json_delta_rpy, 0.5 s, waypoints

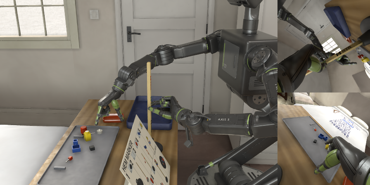R 640 45 94, -2 24 -97, 98 22 4, 71, tips 15 -12 123, 15 105 124, 6 43 75, -10 40 67, -22 39 60. L 467 161 189, 89 -45 2, 45 89 -3, 6, tips 11 -36 123, 25 -57 125, 3 -58 125, -10 -43 56, -22 -42 51. Base. Camera 671 1340 712, -12 -93 -35, -99 14 -3

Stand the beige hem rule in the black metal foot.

{"right": {"position": {"x": 0.3, "y": 0.2, "z": -0.6}, "rotation": {"roll": 0.0, "pitch": 0.1, "yaw": 0.0}, "thumb": {"thumb_x": -0.2, "thumb_y": 0.3, "thumb_z": 0.1}, "index": {"index_x": 0.8, "index_y": 0.5, "index_z": 0.4}, "middle": {"middle_x": 0.0, "middle_y": 0.0, "middle_z": -0.1}, "ring": {"ring_x": 0.0, "ring_y": 0.0, "ring_z": -0.1}, "little": {"little_x": 0.0, "little_y": 0.4, "little_z": 0.7}}, "left": {"position": {"x": 1.2, "y": 1.9, "z": -21.8}, "rotation": {"roll": 0.5, "pitch": 0.6, "yaw": 0.3}, "grip": 0.00, "thumb": {"thumb_x": 10.0, "thumb_y": -38.8, "thumb_z": -21.8}, "index": {"index_x": -5.8, "index_y": 20.2, "index_z": -9.6}, "middle": {"middle_x": 1.7, "middle_y": 18.0, "middle_z": -9.7}, "ring": {"ring_x": -0.1, "ring_y": -0.1, "ring_z": -0.1}, "little": {"little_x": 0.3, "little_y": -0.1, "little_z": 0.0}}, "base": {"forward": -0.1, "left": 0.0, "turn_left": 0.0}}
